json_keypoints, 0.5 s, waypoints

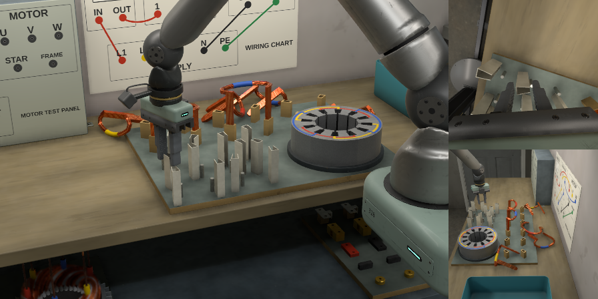R 423 -350 889, 0 0 -100, 42 -91 0, 31. Base. Camera 739 982 1532, -28 -86 -42, -95 32 -2
{"arm": {"points": [422.4, -349.8, 1008.7, 412.0, -326.4, 888.7, 433.2, -373.0, 888.7]}, "base": [0.0, 0.0, 0.000]}

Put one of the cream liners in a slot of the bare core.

{"arm": {"points": [422.4, -349.8, 1010.7, 414.7, -332.4, 890.7, 430.5, -367.0, 890.7]}}
